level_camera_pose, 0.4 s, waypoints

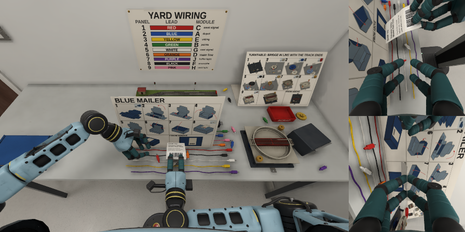R 6 557 216, 1 34 94, 0 -94 34, 0, tips 19 -4 130, 19 6 131, -19 6 130, -19 -5 130. L -122 569 253, 57 82 -6, -11 0 -99, 11, tips 18 14 131, 19 -13 131, -19 -14 131, -19 14 131. Base. Head 1 53. Camera 1503, 0 80 60, 100 0 0
R501639304501534594500406534000t500500500i500500500m500500500r500500500 L469642313557582494489500401011t500500500i500500500m500500500r500500500 B500500500 E500500

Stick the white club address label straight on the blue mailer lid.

Rt500513493i500476486m500479488r500519488 L469642313557582494489500401012 B500599499
